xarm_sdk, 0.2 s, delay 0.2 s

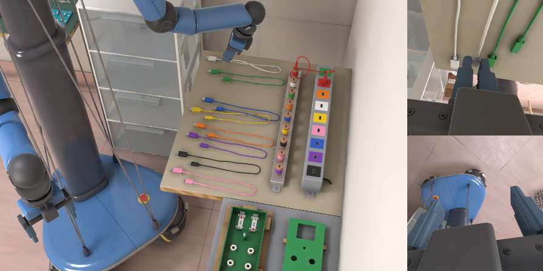R 441 -261 221, 0 0 -100, 0 -100 0, 94. L 121 553 55, -30 -24 -92, 63 -77 0, 11. Base. Camera 1222 -356 1387, -51 37 -78, 62 79 -3
right.set_servo_cartesian([441.0, -261.3, 221.4, 179.9, -0.2, 0.0])
right.set_gripper_position(850)
left.set_servo_cartesian([121.0, 553.3, 54.5, -179.8, 22.8, 39.3])
left.set_gripper_position(102)
base.move(0.0, 0.0, 0.0)

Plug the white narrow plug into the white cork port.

right.set_servo_cartesian([441.0, -261.4, 221.3, 180.0, -0.2, 0.0])
left.set_servo_cartesian([183.2, 577.3, 100.4, -180.0, -0.5, 39.2])
left.set_gripper_position(0)
base.move(0.0, -0.1, 0.0)
